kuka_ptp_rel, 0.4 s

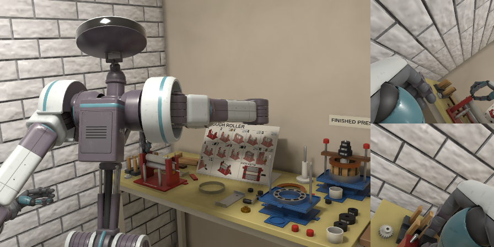R joints 96 41 -91 126 44 -51 48, 584 66 172, 13 14 -98, 65 74 20, 18, tips 26 44 153, 29 74 157, 6 89 154. L joints -47 1 44 121 140 -65 -24, 135 369 82, 46 -89 -4, -89 -46 -3, 60, tips 21 -18 153, 30 -98 155, 6 -98 154. Torso joints 516. Base. Camera -1166 -510 675, 96 20 -20, 19 -98 -5

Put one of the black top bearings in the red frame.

R: PTP_REL {A1 -0.70, A2 0.57, A3 0.31, A4 -1.75, A5 4.27, A6 2.68, A7 -1.74}
R: GRIP(2.8)
L: PTP_REL {A1 -0.02, A2 0.01, A3 -0.03, A4 -0.09, A5 -0.04, A6 -0.02, A7 -0.02}
